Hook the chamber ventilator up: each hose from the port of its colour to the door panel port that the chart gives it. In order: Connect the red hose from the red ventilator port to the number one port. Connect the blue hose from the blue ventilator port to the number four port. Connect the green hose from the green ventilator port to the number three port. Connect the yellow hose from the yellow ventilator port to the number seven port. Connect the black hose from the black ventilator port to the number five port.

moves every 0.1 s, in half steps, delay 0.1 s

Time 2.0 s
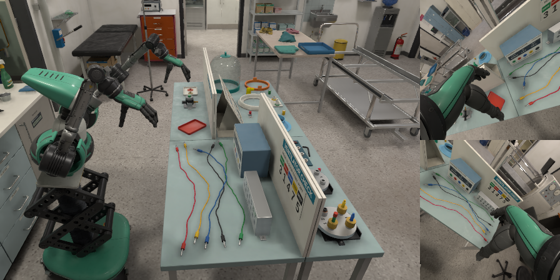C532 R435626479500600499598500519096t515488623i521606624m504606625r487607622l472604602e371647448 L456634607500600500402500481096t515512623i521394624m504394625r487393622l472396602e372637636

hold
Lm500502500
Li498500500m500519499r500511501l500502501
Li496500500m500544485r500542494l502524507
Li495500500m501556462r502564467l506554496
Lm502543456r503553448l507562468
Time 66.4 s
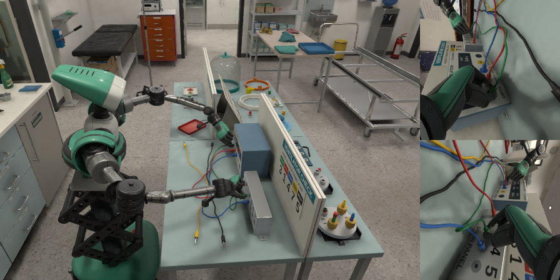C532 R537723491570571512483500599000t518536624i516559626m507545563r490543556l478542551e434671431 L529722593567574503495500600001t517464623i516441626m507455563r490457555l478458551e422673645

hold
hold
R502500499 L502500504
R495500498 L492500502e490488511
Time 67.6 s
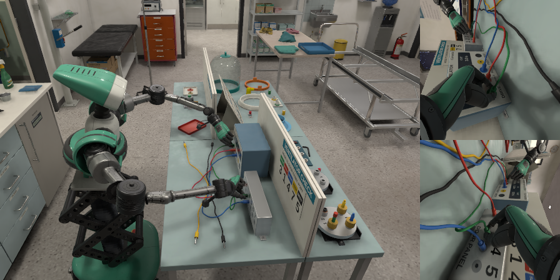C532 R537724491570570511484500599002t516535624i515560626m507545563r490543556l478542551e433670431 L529722593567574504494500600002t515464624i516440626m507455563r490457555l478458551e421672646

Rt500498500i500501500 L496498500t500502499i499499499
R488496499i500501499 L488496499t500502499i499499499
R479494499500502500500t500495500i499505499m500500502r500499501l500499501 L480494500500498500500t500505500i499495499m500500502r500501501l500501501
R478488495500512500500t500494500i500506499r500499502 L476486500500490500500t500506501i499494500r500501502l501502503
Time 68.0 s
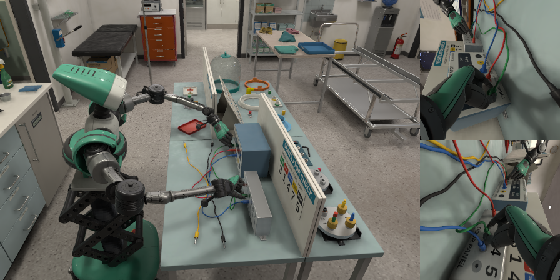C532 R535723490570570511484500599005t516533624i515562626m507545563r490543556l478542551e433670430 L528722593567574504494499600005t515467623i515438626m507455563r490457555l478458551e420671646

R480484490501524502500t500495500m500499507r500499505l501498505 L476480500500480500500i500496500m500501507r500501505l501502505
R475478485499530503500i500501500m500499504r500499504l501499504e466476479 L472476502502472499500t500502501i500499500m500501504r500503505e481426511
R472476482498534501500m499499507r500499507l501498504 L466474503502470499500m499501507r500502506
R469474481500534500500m499500505l501498503e475488485 L461472505500468500500m499500505r500501505l500500502e478408495
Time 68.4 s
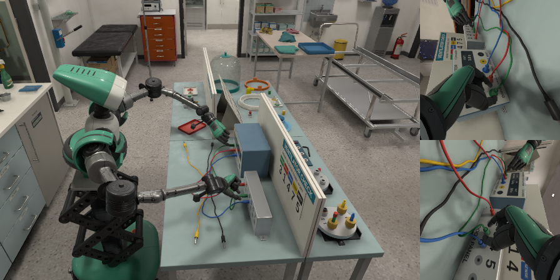C532 R531721488570571501498500600013t516528624i515567625m507544568r490541560l479540555e427668426 L523718593566574513482499598012t515472624i515433626m507456568r490458560l479461555e417662649

R466480480503534501500m499500505r500499505e459496479 L458478504498468501500m499500505r500500504e475432499
R465486477500536500500m500500502r500500502l500500502 L455488503498470501500m500500502l500500502e476458505
R465490477500536500500m500500502 L455494503500470500500m500500502r500500502l500500502e478490515
R463492473500540500500r500500501 L449494504500464500500e481512520
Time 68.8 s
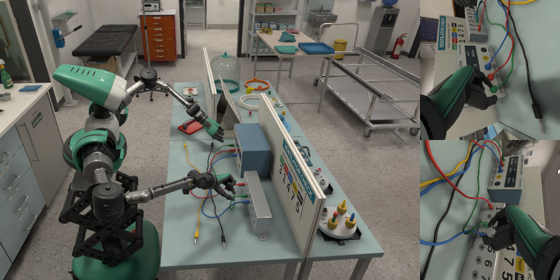C532 R523716483568571482526500597012t516528624i515567626m506543573r490540565l479538558e419666422 L513714595561574529459499591012t515472625i515434626m506457573r490460565l478461558e412648649

R453494467501548502500l500501501 L441496506500456500500e482518522
R446496461501554502500 L433498507500450500500l501500501e489516514
R446496461500556500500 L432498506502450499500e497502504
R448502460500556500500 L430502506502450499500
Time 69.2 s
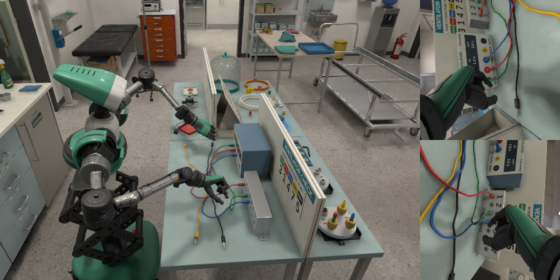C532 R513715475558572461556500583012t516528624i515566626m506543574r490540566l479539559e410670418 L500714597550573546432500574012t515472625i515434626m506457574r490460566l479461559e408650654

R448500460500556500500 L432500506502452499500
R447502458500556500500 L433504507501450502500
R446502461498554501500 L431504508501450502500
R447506458499554503500 L431504508503450501500e526486475
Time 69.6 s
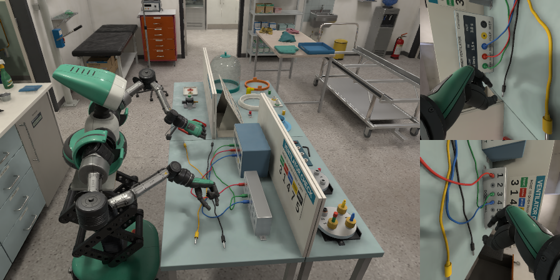C532 R503715467542572444581498559012t516528624i515566626m506543574r490540566l479539559e406673417 L487714598534573559413500550012t515472625i515434626m506457574r490460566l479461560e409650653

R449506458499556503500 L431506508503450501500
R454512453499556503500 L432510510503450501500
R461516450499554503500 L435512513501450502500
R475526452500552504500 L449524518502452504500
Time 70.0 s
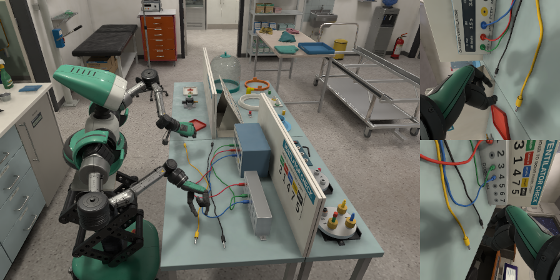C532 R490717456514572432598499519012t516528624i515566626m506543574r490540566l479539559e407673417 L470715601510573568401501513012t515472625i515434626m506457574r490460566l479461560e414649648

R490532456500550504500 L467534520502456504500e532516474
R502528466499540503500 L486536518502464504500
R504520480501528502500 L497526512501474502500
R502508490500516500500 L499512507
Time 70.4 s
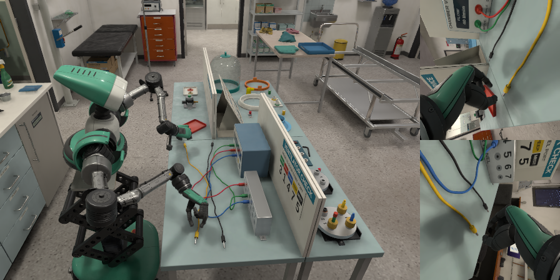C532 R488723448491572432599500487012t516528624i515566626m506543574r490540566l479539559e413671419 L463722605489573568401500484012t515472625i515434626m506457574r490460566l479461560e419652644

L496504502500496500500
hold
R500500500
hold
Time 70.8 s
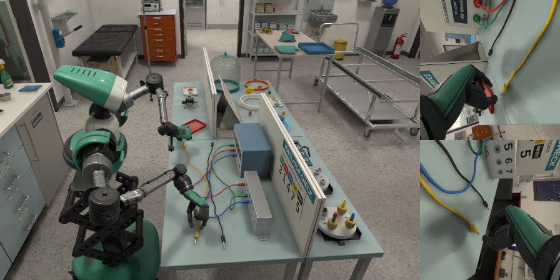C532 R488723447488572432598500482012t516528624i515566626m506543574r490540566l479539559e415670420 L463723605487573567402500480012t515472625i515434626m506457574r490460566l479461560e421654643

hold
hold
R498518501500492500500 L504518503500498500500t500501500
R496536502500484500500 L506536504
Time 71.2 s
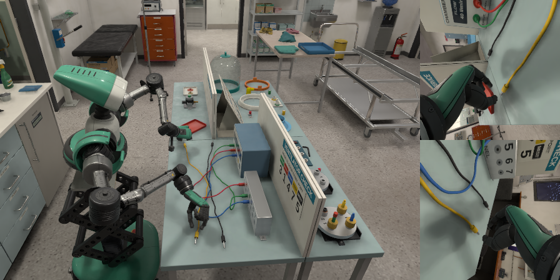C532 R488724447488572432599500483012t516528624i515566626m506543574r490540566l479539559e415670420 L463723605487573567402500480012t515472625i515434626m506457574r490460566l479461560e421654643

R496544502500484500500 L505542502
R498538501500490500500 L503538501
R500530500 L501530502
R500522500 L498522501
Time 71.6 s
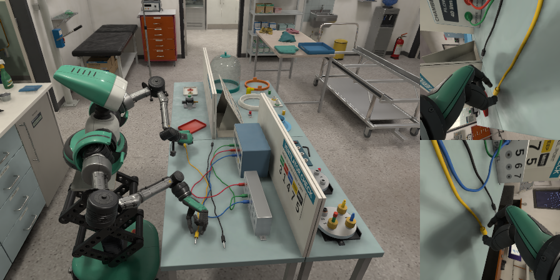C532 R488731447494572431600500492012t516528624i515566626m506543574r490540566l479539559e413672419 L464730606486572567402500480013t515473625i515434626m506457574r490460566l479461560e423658642

L498512501
R498504501 L500504500
Rt500499501
hold
R499500498 Li500499500
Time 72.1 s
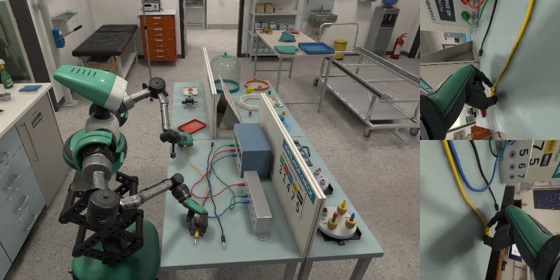C532 R488734447495572431600500492012t515528624i515567626m506543574r490540566l479539559e414672419 L464733606486573567402500480013t515473625i515434625m506457574r490460566l479461560e423660642

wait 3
R500502500t501499500
R500504500
hold
R500504500
Rt502499500
hold
Rt502502500i501497500 Lt500497500i500502500
Rt501504500i501494500 Lt500494500i500505500
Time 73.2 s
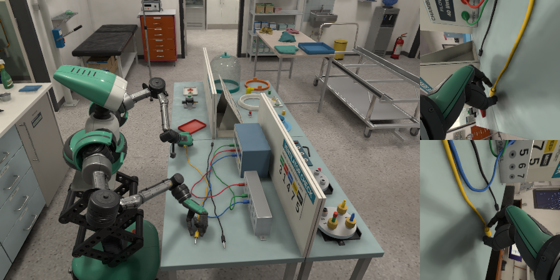C532 R488734447495572431600500492013t514527624i515566625m506543574r490540566l479539559e414672419 L464733606486573567402500480013t515473625i515433625m506457574r490460566l479461560e423660642

R501502502 L501500497
Rt501505500i501493500 Lt500495500i500506500
Rt501504500i501492499 Lt501495500i501506500
Rt500504500i501492499 Lt501495500i501506500
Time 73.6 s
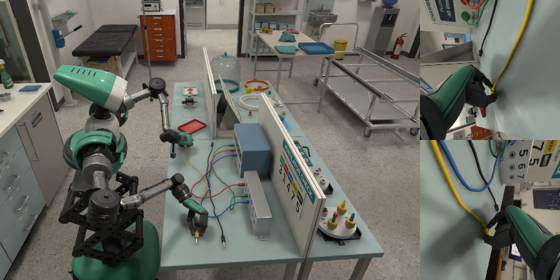C532 R488734448495572431600500492007t515531624i515563626m506543574r490540566l479539559e414672420 L464733605486573567402500480005t515467625i515437626m506457574r490460566l479461560e424660641

Rt500504500i501492499 Lt500497500i501507500
Rt501503499i501494498 Lt500494498i501508498r500500499
R497502499t502512496i503485495m500500497r500500498l500500499 Lt502485495i503516494m500500497r500500497l500500498
R495494498t502521492i504477490r500500497l501500497 L498492501t503477490i505524489
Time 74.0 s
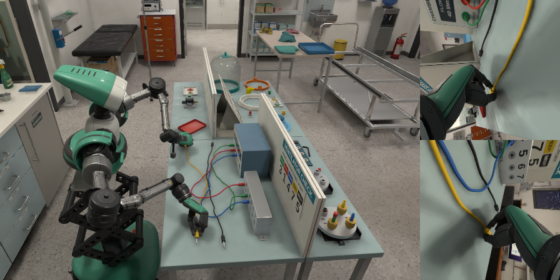C532 R488734448495572431600499492004t515533625i515560626m506543574r490540566l479539559e414672420 L464733605486573567402500480003t515466625i515439627m506457574r490460566l479461560e424660641

R495482498501498502500t503523491i505476489m500500497 L496480500t503476490i505525489m500500497r500500497l500500497e496486500
R496476500501488502500t502523491i503475489m500500497r500500497 L496468495500512500500t502479491i504520491m500500497r500500497l501500497e487474506
R496470502500474500500t503519493i500479491m500500497r500500497l501500498 L498458490500524500500t501487495i502513495m500500497r500500497
R496456500502460499500t503513496i502486495m500500497l500500498 L505440478500538500500t501489496i502510496m500500497r500500497l501499498
